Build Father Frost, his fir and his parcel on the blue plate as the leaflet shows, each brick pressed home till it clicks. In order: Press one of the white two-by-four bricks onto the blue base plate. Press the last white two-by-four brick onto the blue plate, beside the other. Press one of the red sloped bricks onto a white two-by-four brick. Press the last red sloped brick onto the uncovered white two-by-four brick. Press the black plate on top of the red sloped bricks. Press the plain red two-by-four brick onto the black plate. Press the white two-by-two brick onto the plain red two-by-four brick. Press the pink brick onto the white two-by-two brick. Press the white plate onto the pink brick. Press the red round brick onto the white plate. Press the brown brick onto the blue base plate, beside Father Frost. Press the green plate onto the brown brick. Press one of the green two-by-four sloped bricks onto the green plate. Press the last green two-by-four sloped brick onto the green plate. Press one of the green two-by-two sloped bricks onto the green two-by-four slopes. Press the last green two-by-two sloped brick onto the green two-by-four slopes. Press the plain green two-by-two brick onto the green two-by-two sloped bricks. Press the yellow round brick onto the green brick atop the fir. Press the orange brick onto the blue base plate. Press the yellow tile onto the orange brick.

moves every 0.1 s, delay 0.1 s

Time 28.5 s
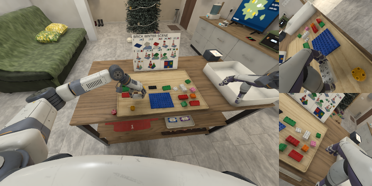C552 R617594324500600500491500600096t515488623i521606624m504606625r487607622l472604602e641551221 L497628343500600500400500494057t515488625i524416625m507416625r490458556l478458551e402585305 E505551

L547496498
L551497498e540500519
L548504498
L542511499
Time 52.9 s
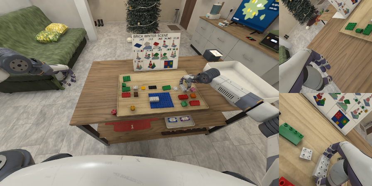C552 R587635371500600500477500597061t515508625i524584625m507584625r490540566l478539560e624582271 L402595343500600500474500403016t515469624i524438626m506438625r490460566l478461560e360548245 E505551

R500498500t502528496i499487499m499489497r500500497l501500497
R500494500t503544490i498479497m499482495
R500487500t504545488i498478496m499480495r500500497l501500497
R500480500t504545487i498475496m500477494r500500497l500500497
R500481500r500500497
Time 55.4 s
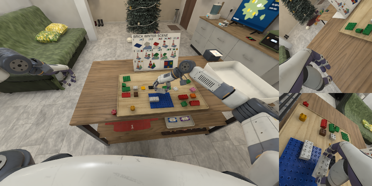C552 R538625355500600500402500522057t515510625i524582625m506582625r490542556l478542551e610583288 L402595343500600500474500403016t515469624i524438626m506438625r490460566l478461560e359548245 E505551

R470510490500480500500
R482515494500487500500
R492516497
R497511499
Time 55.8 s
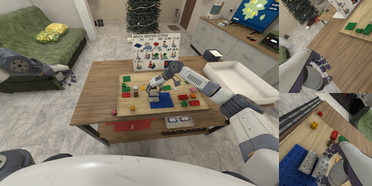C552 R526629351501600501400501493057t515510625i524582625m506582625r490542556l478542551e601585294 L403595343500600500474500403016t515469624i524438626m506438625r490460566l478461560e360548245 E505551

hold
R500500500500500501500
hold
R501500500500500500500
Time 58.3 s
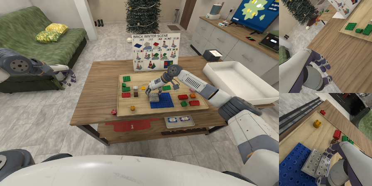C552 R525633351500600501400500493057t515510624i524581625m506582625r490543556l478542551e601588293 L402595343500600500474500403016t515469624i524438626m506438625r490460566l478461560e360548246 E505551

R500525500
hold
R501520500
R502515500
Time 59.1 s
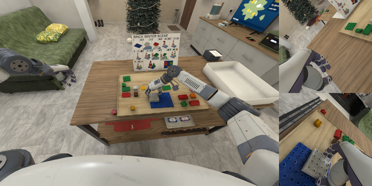C552 R525635351500600502400500493057t515508624i524580625m506580624r490543556l478542551e600588293 L402595343500600500474500403016t515469624i524438626m506438625r490460566l478461560e360548246 E505551

R501508500t501523497i499490499m500490498
R501503500t500499500i501500500m500499500
R501502500t500498500i500502500m500502500
R501501500t500496500i500504500m500504500
Rt500492499i500509500m500510500r500499502l500499502
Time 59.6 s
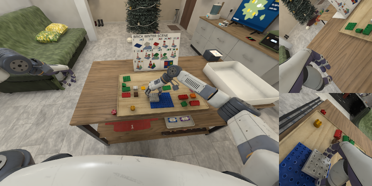C552 R525634350500600501400500493061t515506624i524582625m506582624r490543556l478542551e600588292 L402595343500600500474500403016t515469624i524438626m506438625r490460566l478461560e360548245 E505551

R501499500t500495500i500509500m500510501r500499504l501498503
R500494500t500499500i500504500m500504501r500497505l501498505e502494502
R498487501t500503500r500499506l500500504
R491482501t500504500l500500503
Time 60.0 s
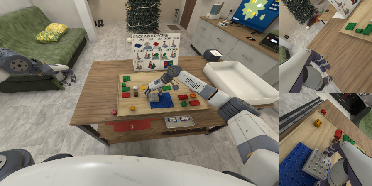C552 R525634350500600500400500493076t515500624i524591625m506592625r490541560l479540554e600588293 L402595343500600500474500403016t515469624i524438626m506438625r490460566l478461560e359548246 E505551

R482480500m500499500r500501503l500500502
R467484501r500500502l500500502
R454490503r500500502
R444495503l500500501
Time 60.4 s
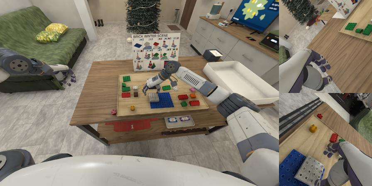C552 R519627350500600501400500493071t515504624i524590625m506590625r490541564l478540558e597585296 L402595343500600500474500403016t515469624i524438626m506438625r490460566l478461560e359548246 E505551

R441494503500501500500r500500501e459496521
R441495503e457494519
R442495503l501499501e455494517
R445499503e455497513
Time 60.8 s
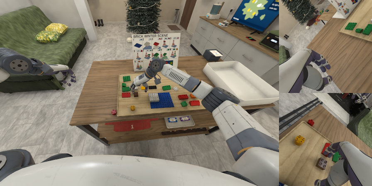C552 R497625352501600500400501493071t515504624i524590625m506590625r490540566l478540559e582584304 L402595343500600500474500403016t515469624i524438626m506438625r490460566l478461560e360548245 E505551

R451504502e459499509
R463508502
R476510502
R489508501
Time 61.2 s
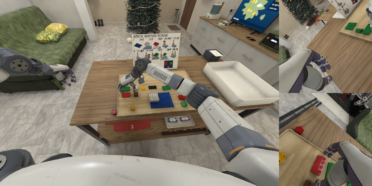C552 R479625353501600500400501493071t515504624i524590625m506590625r490540566l479539560e566583308 L402595343500600500474500403016t515469624i524438626m506438625r490460566l478461560e360548245 E505551

hold
hold
hold
R500510500500501500500
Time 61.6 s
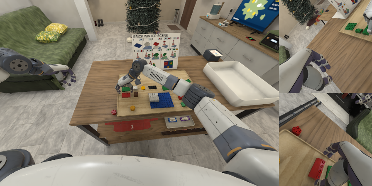C552 R475627353501600500400501493071t515504624i524590625m506590625r490540566l479539560e563583308 L402595343500600500474500403016t515469624i524438626m506438625r490460566l478461560e359548245 E505551

R500519500500502500500
R500524500
R500519501
R500511501
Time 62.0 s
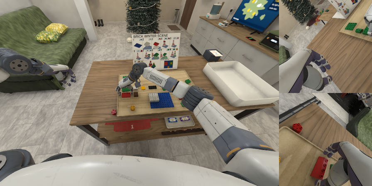C552 R476633353501600500400501495071t515504624i524590625m506590625r490540566l479539560e563586307 L402595343500600500474500403016t515469624i524438626m506438625r490460566l478461560e360548245 E505551

R500505500
hold
hold
hold
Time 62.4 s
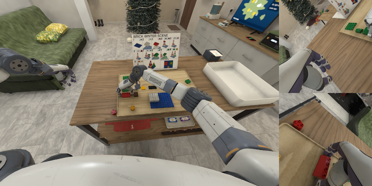C552 R475636353500600500400500495071t515504624i524590625m506590625r490540566l479539560e562587306 L402595343500600500474500403016t515469624i524438626m506438625r490460566l478461560e359548245 E505551

R500501500t500507500i500494500m500495500
R500502500
Rt500507500i500494500m500495500
Rt500501500i500499500m500495500
Rt500508500i499496500m500497499
R500500500t502526497i499487499m500489498r500500498l500500498
R500497500t503541491i498479498m500482496r500500497
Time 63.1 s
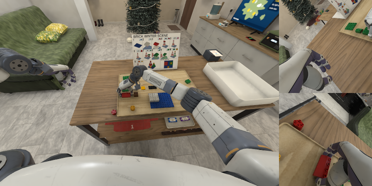C552 R475636353500600500400500495061t515509624i524585625m506584625r490540566l479539560e562588306 L402595343500600500474500403016t515469624i524438626m506438625r490460566l478461560e360548246 E505551

R500492500t504545488i498477497m499479495l501500497
R500484500t504545486i498475496m499477494r500500497
R500479500r500500497l501501497
R500484500
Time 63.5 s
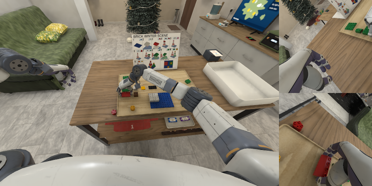C552 R475635353501600500400501495057t515512624i523584625m506584625r490540563l479539557e563587307 L402595343500600500474500403016t515469624i524438626m506438625r490460566l478461560e360548245 E505551

R500492500r500500497l500500498
Rl500500498
Rr500501497l500500498
hold
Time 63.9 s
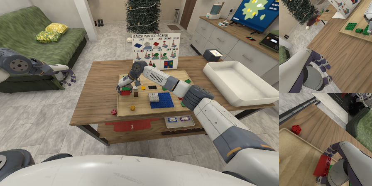C552 R476629353501600500400501495057t515512624i523584625m506584625r491540559l479539554e563585307 L402595343500600500474500403016t515469624i524438626m506438625r490460566l478461560e359548245 E505551

R501499500500502500500l500501498
R503496500500506500500r499501498
R507494500500512500500e517497499
R511494499500519500500e524497498
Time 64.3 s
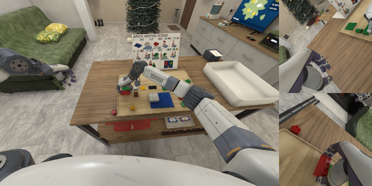C552 R476629353500600500400500498057t515512624i523584625m506584625r490541557l479541552e564585307 L402595343500600500474500403016t515469624i524438626m506438625r490460566l478461560e360548245 E505551

R515496499500526500500r500502499l500501499
R517497499500530500500
R518498499500532501500
R518497499500533501500
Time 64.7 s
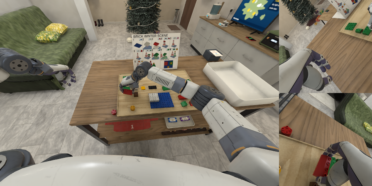C552 R480627353501600500403501524057t515512624i523584625m506584625r490543556l478541551e574584306 L402595343500600500474500403016t515469624i524438626m506438625r490460566l478461560e359548245 E505551

R518498498500533500500
R518497499500533500500
R518498499500533500500
R518497499500533500500
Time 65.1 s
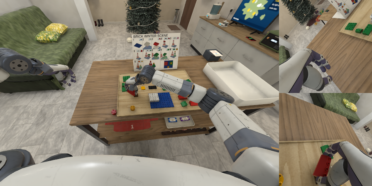C552 R488626352500600500425500566057t515512624i523584625m506584625r490543555l478542550e582586303 L402595343500600500474500403016t515469624i524438626m506438625r490460566l478461560e359548245 E505551

R518498499500533500500
R518497499500533500500
R518498499500533500500e496504499
R517497499500532500500
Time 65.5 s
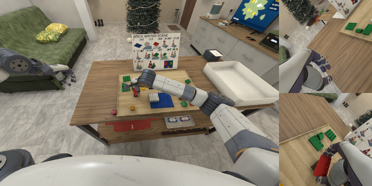C552 R494625352500600501455500589057t515512624i523584625m506584625r490543555l478542550e583589301 L402595343500600500474500403016t515469624i524438626m506438625r490460566l478461560e359548245 E505551

R518497499500532500500
R518498499499532500500
R518498499499533499500
R518498499500533499500
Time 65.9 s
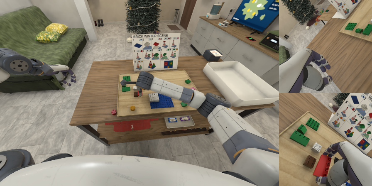C552 R502624352499600501502499600057t515512624i523584625m506584625r490543555l478542550e580591301 L402595343500600500474500403016t515469624i524438626m506438625r490460566l478461560e359548246 E505551

R517497498500533499500t503544487i499475496m500478495e488497506
R518498498500533500500e493484511
R518497499500532500500e495474514
R519498500500532500500e495473513
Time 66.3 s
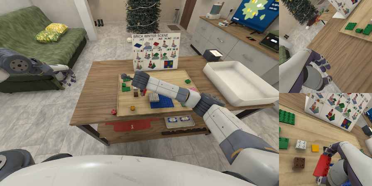C552 R509623351500600500544500590057t514512624i524584625m507584625r490543555l478542550e576590303 L402595343500600500474500403016t515469624i524438626m506438625r490460566l478461560e360548246 E505551

R518497499499532500500e495468514
R518498499499533500500e496458516
R518497499500533500500e495452516
R519498500500533499500e495456512
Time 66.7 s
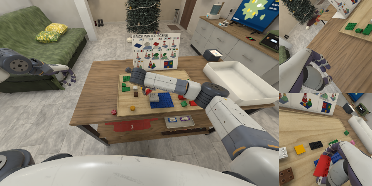C552 R516622350500600500577500564057t514512624i525583625m507584625r490543555l478542550e575578308 L402595343500600500474500403016t515469624i524438626m506438625r490460566l478461560e359548246 E505551

R518501499500532500500e494469508
R517508499500531500500e495483504
R514514499500526500500t505545486m498477494e495493502
R511516500499519500500e496497501
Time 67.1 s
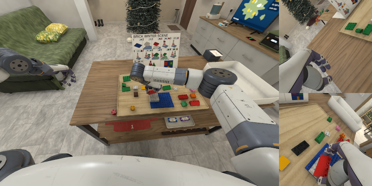C552 R522622350500600501595500531057t514512624i525583625m507584625r490543555l478542550e573565312 L402595343500600500474500403016t515469624i524438626m506438625r490460566l478461560e360548246 E505551

R506512500499511500500e497496501
R503506500500505500500
hold
hold
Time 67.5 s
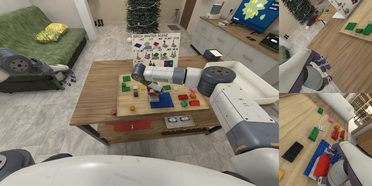C552 R526627350500600500600500508057t514512624i524584625m506584625r490543555l478542550e572564312 L402595343500600500474500403016t515469624i524438626m506438625r490460566l478461560e359548245 E505551

R498504501500501500500e495500501
R496507501500503500500e493499501
R498506499t506545486e496496501
R502503497e500494501
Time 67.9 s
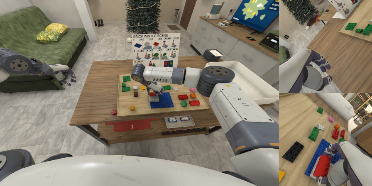C552 R525628350500600500600500507057t514512624i524584625m506584625r490543555l478542550e570564312 L402595343500600500474500403016t515469624i524438626m506438625r490460566l478461560e359548246 E505551

R503503497e501493501
R503503499e500492501
R501503502e498491501
R498502504e493493502
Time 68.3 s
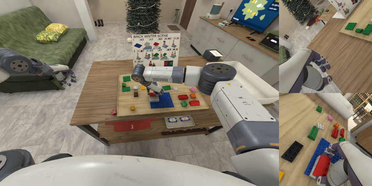C552 R526629350500600501600500505057t516511624i524584625m506583625r490543555l478542550e571561313 L402595343500600500474500403016t515469624i524438626m506438625r490460566l478461560e360548246 E505551

R496502502
R496501499
R500502497
R504502497
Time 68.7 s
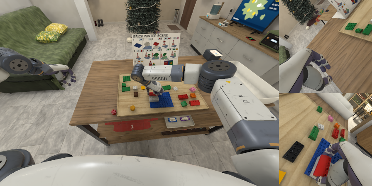C552 R525629350500600501600499505057t515512624i524584625m506584625r490543555l478542550e569559313 L402594343500600500474500403016t515469624i524438626m506438625r490460566l478461560e359548246 E505551

R504502499
R501504500
R500510501
R500516501
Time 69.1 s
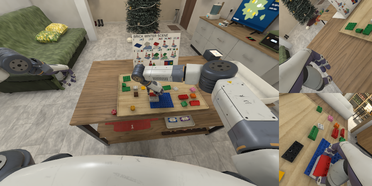C552 R526629350500600501600500505057t516512624i524584625m506584625r490543555l478542550e570559313 L402595343500600500474500403016t515469624i524438626m506438625r490460566l478461560e360548246 E505551

R500521500
R500524500499500500500
R500523500
R500521500
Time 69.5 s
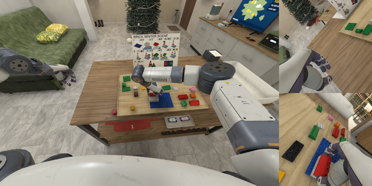C552 R526631351501600502600499504057t515512624i524583625m506584624r490543555l478542550e569561314 L403594343500600501474501403016t515469624i524438626m506438625r490460566l478461560e360548247 E505551

R500516500
R500512500
R500511500
hold
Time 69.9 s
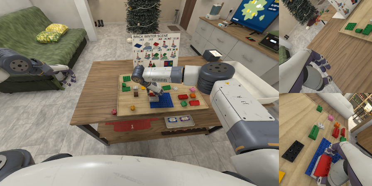C552 R526631351501600502600499504057t515511624i524583625m506583624r490543555l478542550e569561314 L402595343500600501474501403016t515469624i524438626m506438625r490460566l478461560e360548247 E505551

hold
R500507500t503535492i498482498m500484497
R500502500t501512499i499494500m500494500
Rt500499500i500501500m500501500
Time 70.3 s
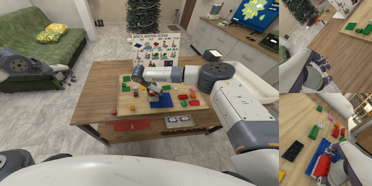C552 R526630350501600501600499505057t515511624i524583625m506583624r490543555l478542550e569560313 L402594343500600500474500403016t515469624i524438626m506438625r490460566l478461560e360548246 E505551

R499502500t500497500i500503500m500503500
Rt500496500i500505500m500505500
R500499500t500490499i500509500m500509500r500498504l501498502e498496501
R500493500t500494500i500507500m500508501l500498505
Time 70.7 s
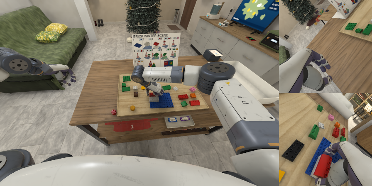C552 R525631350500600500600500505066t515507624i524588625m506588624r490543556l478542550e569560313 L402594343500600500474500403016t515469624i524438626m506438625r490460566l478461560e360548246 E505551

R502487500t500498500i500501500m500502501r500498507l500499504
R507481498t500502501i500497500m500496501r500500504l500499506e507481500
R516479497i500496500r500500502e515475498 Le499502501
R531484494t500502500i500498500r500500502l501500504e529475494
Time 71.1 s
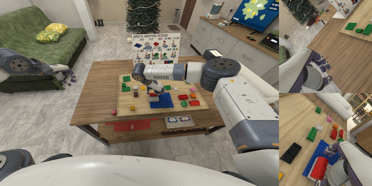C552 R527626349501600500600499505073t515503624i524591625m506591625r490541562l478539557e571557313 L402595343500600500474500403016t515469624i524438626m506438625r490460566l478461560e360548245 E505551

R544493491e538475490
R554498489r500500502e544477486
R557500488500499500500r500500502
R558501488
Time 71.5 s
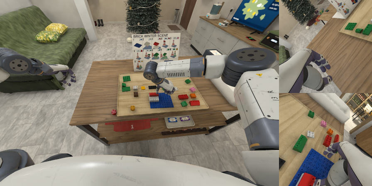C552 R541622347500600501600500505070t515504624i524589625m506589626r490541564l479539559e583547309 L402595343500600500474500403016t515469624i524438626m506438625r490460566l478461560e360549245 E505551

R558501488r500499501
R558501488499499500500r500499501e546495473
R558501488e544493470
R558501488e541494468
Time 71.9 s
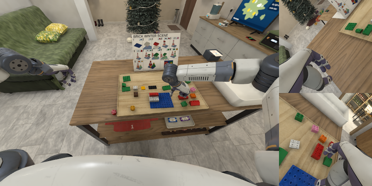C552 R566623341500600500600500506070t515504624i524589625m506589626r490540566l479540560e602545300 L402595343500600500474500403016t515469624i524438626m506438625r490460566l478461560e359549245 E505551

R558502488e542502464
R554504489500499499500
R548506490
R536509493
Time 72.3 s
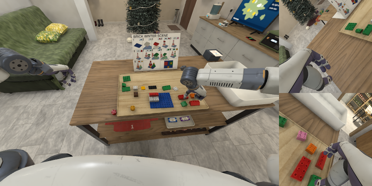C552 R587624337500600500600500507070t515504624i524589625m506589626r490540566l479540560e618544287 L402595343500600500474500403016t515469624i524438626m506438625r490460566l478461560e359549246 E505551

R524510495
R511508498
hold
hold
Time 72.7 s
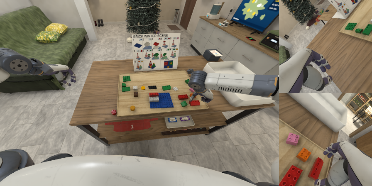C552 R596627335500600500600500508070t515504624i524589625m506589626r490540566l479540560e624546280 L402595343500600500474500403016t515469624i524438626m506438625r490460566l478461560e359549245 E505551

hold
R500510500
R500520500
R500524500
R500520501e496507506
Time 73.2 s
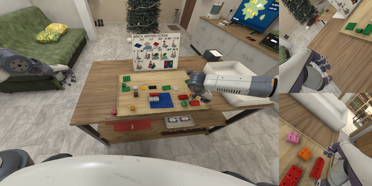C552 R596631335501600500600499508070t515504624i524589625m506589626r490540566l479540560e624548281 L402595343500600500474500403016t515469624i524438626m506438625r490460566l478461560e360549246 E505551

R500512501 Le500500500
Re498501502
Le500505500
hold
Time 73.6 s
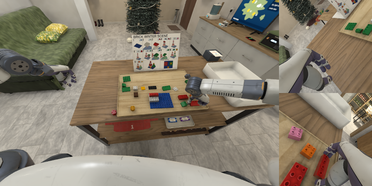C552 R596637335501600500600499508070t515504624i524589625m506589626r490540566l479540560e623551282 L402595343500600500474500403016t515469624i524438626m506438625r490460566l478461560e359550246 E505551

hold
hold
hold
R500501500t500506500i500494500m500495500
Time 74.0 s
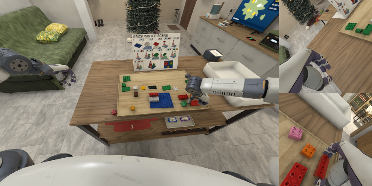C552 R596636335501600500600499508070t515504624i524589625m506589626r490540566l479540560e622549283 L402595343500600500474500403016t515469624i524438626m506438625r490460566l478461560e359549246 E505551

R500502500
Ri500495500m500495500
Rt500500501i500499500m501495500
Rt500508500i500496500m500496499r500500499
R500500500t502526496i499487499m500489497r500500497l500500498
R500497500t503542489i498480497m499482495
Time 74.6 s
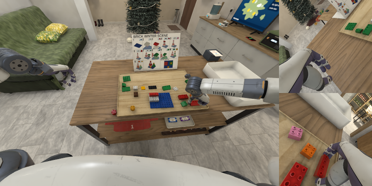C552 R596636335501600500600499508061t515508625i524584625m506584626r490540566l479540560e622549283 L402595343500600500474500403016t515469624i524438626m506438625r490460566l478461560e359549246 E505551

R500492500t504545488i498477497m500479495r500500497l500500497
R500484500t503545487i498475496m500477494r500500497
R500479499r500500497l501501498
R500483500m499477494r500500497l501501498
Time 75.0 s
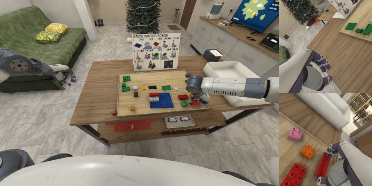C552 R596634335501600500600499508057t515511625i524583625m506584625r490540562l479540557e623548282 L402595343500600500474500403016t515469624i524438626m506438625r490460566l478461560e359549245 E505551

Rt504545486r500500497l501501498
hold
Rr500501497l500500498
hold
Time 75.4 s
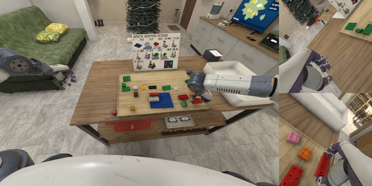C552 R596629335501600500600499508057t515512625i524583625m506584625r491540559l479541554e624547281 L402595343500600500474500403016t515469624i524438626m506438625r490460566l478461560e360549246 E505551

R497498500l500500498
R492494500500501500500
R479491502r499501499l500501499
R464491504
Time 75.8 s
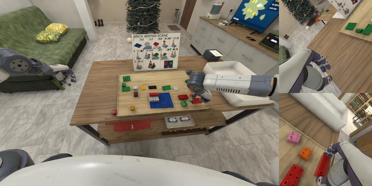C552 R595629335501600500600499507057t515512625i524583625m506584625r491541557l479541552e623546281 L402595343500600500474500403016t515469624i524438626m506438625r490460566l478461560e359549246 E505551

R449492505e472497530
R441493505r500502499l500500499e464498535
R438493506500501500500e459500536
R437494506e457503534
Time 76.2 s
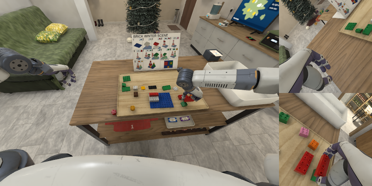C552 R578625337501600500600499507057t515512625i524583625m506584625r490542556l478542551e614545291 L402595343500600500474500403016t515469624i524438626m506438625r490460566l478461560e359549246 E505551

R439495506e455503531
R439495505e453502528
R438494505500501501500e447493526
R437494505e443488523
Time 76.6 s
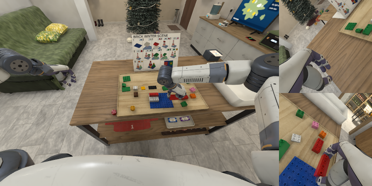C552 R554623339501600500600499506057t515512625i524583625m506584625r490543555l478541551e597547304 L402595343500600500474500403016t515469624i524438626m506438625r490460566l478461560e359549246 E505551

R441497506e441486519
R449504505e448495514
R463511504500501500500
R479516502
